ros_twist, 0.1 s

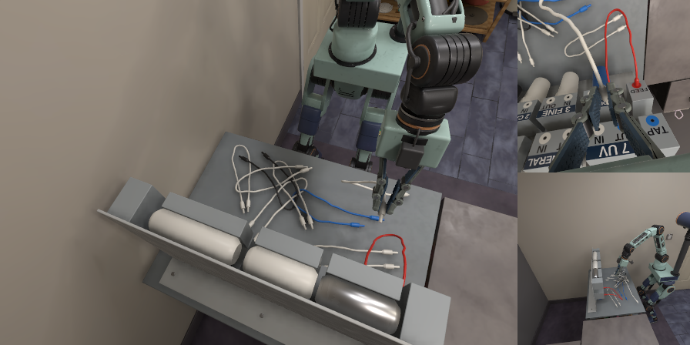R 574 206 360, 36 2 -93, -9 100 -1, 12. Base. Camera 858 149 948, -38 -30 -87, -40 90 -14

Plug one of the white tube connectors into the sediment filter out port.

twist: {linear: {x: 0.100, y: -0.101, z: -0.219}, angular: {x: 0.06, y: -0.06, z: -0.18}}
gripper: {position: 0.000}
cmd_vel: {linear: {x: 0.000, y: 0.000}, angular: {z: 0.00}}
